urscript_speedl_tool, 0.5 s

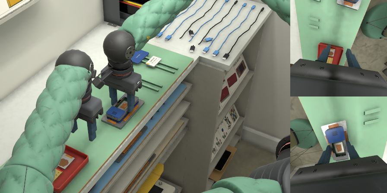R -67 861 955, 0 100 0, -86 0 51, 47. L -162 811 792, 0 100 0, 86 0 -51, 50. Camera 901, 0 66 75, 100 0 0

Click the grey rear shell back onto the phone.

speedl(in_tool([0.000, -0.002, 0.011, 0.01, 0.00, 0.02]), a=5) # right
rq_move(165) # right
speedl(in_tool([-0.001, 0.000, 0.000, 0.00, 0.00, 0.00]), a=5) # left
rq_move(139) # left
